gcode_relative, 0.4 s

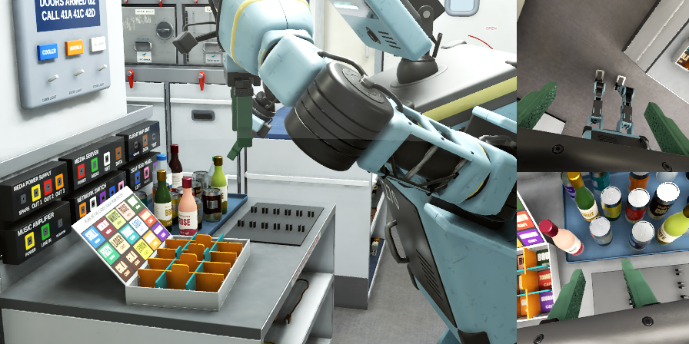R 367 -628 224, 52 -14 -84, -25 -97 0, 46. L 401 163 435, 0 0 -100, 0 -100 0, 110. Base. Camera 471 1219 639, -9 -97 -25, -100 9 0

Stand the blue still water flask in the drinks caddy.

M100 (base) -6.1 -15.4 0.7
